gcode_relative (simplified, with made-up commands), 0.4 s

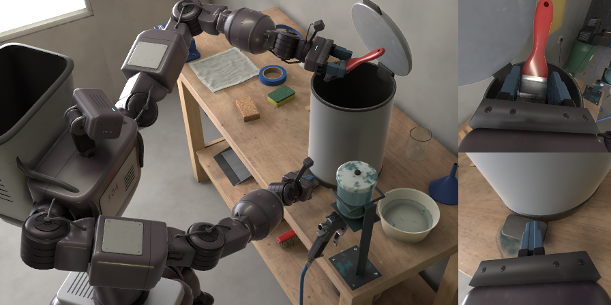R 595 379 37, 32 83 -46, 93 -36 0, 0. L 656 504 420, 98 -9 -16, -13 -96 -25, 50. Camera 816 -778 1313, -28 66 -69, 94 32 -8

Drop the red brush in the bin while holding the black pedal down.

T2 G91 G1 X2.2 Y0.3 Z-5.1 A0.0 B0.0 C0.0 S79.9
